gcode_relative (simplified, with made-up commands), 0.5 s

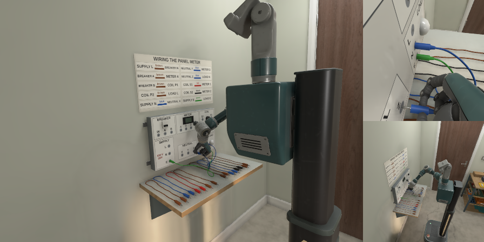R 583 -213 77, 54 25 -80, -12 -92 -37, 1, tips 18 35 106, 24 56 108, 7 45 63, -10 43 56, -22 42 51. Base. Camera -235 580 474, 76 -63 -15, -64 -76 -6

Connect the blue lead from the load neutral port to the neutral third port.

G91 G1 X1.7 Y1.8 Z5.0 A-0.1 B-0.8 C0.5 S0.0
M100 (thumb) -1.4 7.8 -6.1
M100 (index) 1.3 -7.0 -6.0
